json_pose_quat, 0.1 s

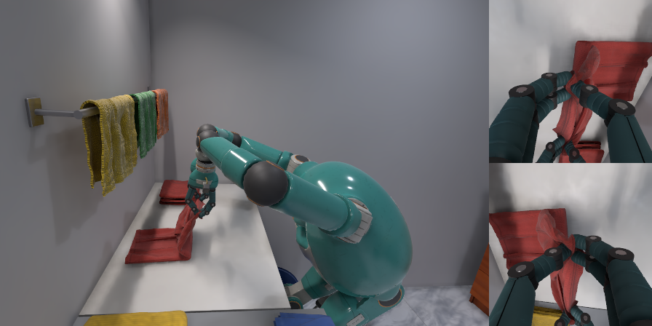R 524 -65 937, 10 5 -99, -99 -9 -11, 0, tips 0 -6 146, 12 7 147, -12 8 147. L 516 69 944, 10 -4 -99, 99 9 10, 0, tips 0 9 146, 12 -6 147, -12 -6 147. Base. Camera 474 868 1356, -11 -95 -29, -99 10 6
{"right": {"position": [0.524, -0.065, 0.937], "rotation": [0.052, -0.739, 0.671, -0.022], "gripper": 0.000, "thumb": [0.000, -0.006, 0.146], "index": [0.012, 0.007, 0.147], "middle": [-0.012, 0.008, 0.147]}, "left": {"position": [0.516, 0.069, 0.944], "rotation": [0.052, 0.676, 0.735, 0.019], "gripper": 0.000, "thumb": [0.000, 0.009, 0.146], "index": [0.012, -0.006, 0.147], "middle": [-0.012, -0.006, 0.147]}, "base": [0.000, 0.000, 0.000]}

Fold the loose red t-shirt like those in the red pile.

{"right": {"position": [0.521, -0.066, 0.937], "thumb": [0.000, 0.022, 0.127], "index": [0.012, -0.015, 0.134], "middle": [-0.012, -0.016, 0.134]}, "left": {"position": [0.513, 0.069, 0.944], "thumb": [0.000, -0.020, 0.128], "index": [0.012, 0.017, 0.134], "middle": [-0.012, 0.018, 0.134]}}
